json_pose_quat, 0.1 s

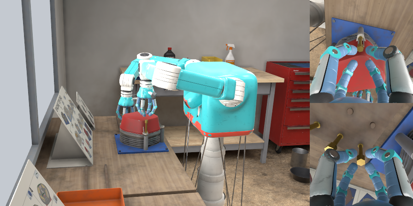R 439 -213 902, 4 -1 -100, 27 96 0, 24, tips 0 -19 123, 19 0 123, 0 18 123, -19 0 123. L 368 63 1015, -1 0 -100, 53 84 0, 25, tips 0 19 123, 19 0 123, 0 -19 123, -19 0 123. Base. Camera 600 1528 1469, -18 -95 -26, -98 17 3
{"right": {"position": [0.439, -0.213, 0.902], "rotation": [0.022, 0.137, 0.990, -0.001], "gripper": 0.024, "thumb": [0.000, -0.019, 0.123], "index": [0.019, 0.000, 0.123], "middle": [0.000, 0.018, 0.123], "ring": [-0.019, 0.000, 0.123]}, "left": {"position": [0.368, 0.063, 1.015], "rotation": [0.003, -0.279, -0.960, -0.001], "gripper": 0.025, "thumb": [0.000, 0.019, 0.123], "index": [0.019, 0.000, 0.123], "middle": [0.000, -0.019, 0.123], "ring": [-0.019, 0.000, 0.123]}, "base": [0.000, 0.000, 0.000]}

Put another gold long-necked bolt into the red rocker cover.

{"right": {"gripper": 0.015, "thumb": [0.000, -0.015, 0.123], "index": [0.014, 0.000, 0.123], "middle": [0.000, 0.013, 0.123], "ring": [-0.014, 0.000, 0.123]}}
